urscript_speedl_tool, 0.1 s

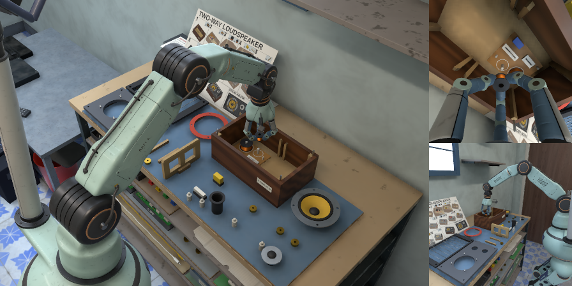R 150 1002 1073, 7 100 4, -85 4 53, 19, tips 0 -17 145, 16 9 146, -15 9 145. Base. Camera 1115, 0 70 72, 100 0 0

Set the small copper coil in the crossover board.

speedl(in_tool([0.007, 0.003, 0.102, 0.00, 0.00, 0.00]), a=5)
rq_move(248)
set_thumb([0.000, 0.000, 0.000])
set_index([0.000, 0.000, 0.000])
set_middle([0.000, 0.000, 0.000])
set_base([0.000, 0.000, 0.00])
